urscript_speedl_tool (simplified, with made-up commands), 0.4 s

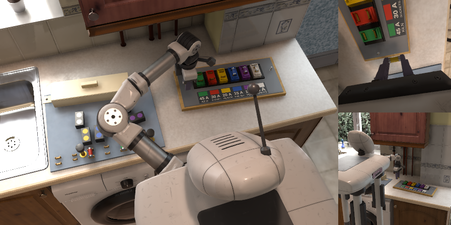R 54 1142 808, 0 100 -1, 20 -1 -98, 30. Base. Camera 1252, -1 86 51, 100 1 0

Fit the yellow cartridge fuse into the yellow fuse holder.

speedl(in_tool([0.219, -0.075, 0.001, -0.01, 0.01, 0.02]), a=5)
rq_move(197)
set_base([0.000, 0.000, 0.000])
